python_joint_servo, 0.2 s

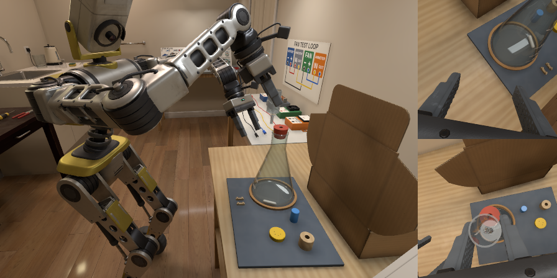R joints 94 21 -63 77 -114 94 36, 597 -85 325, 52 13 -84, 24 -97 0, 33. L joints 100 36 -102 102 76 -53 -141, 538 63 165, 47 -33 -82, -56 -83 1, 70. Torso joints 378. Camera 555 -665 489, -20 87 -45, 98 22 -2
right.servo_j([1.644, 0.364, -1.093, 1.350, -1.993, 1.635, 0.634])
right.gripper.move(0.033)
left.servo_j([1.747, 0.627, -1.779, 1.777, 1.325, -0.927, -2.464])
left.gripper.move(0.070)
torso.move(0.378)

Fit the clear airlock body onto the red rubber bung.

right.servo_j([1.651, 0.315, -1.107, 1.238, -2.011, 1.590, 0.581])
right.gripper.move(0.025)
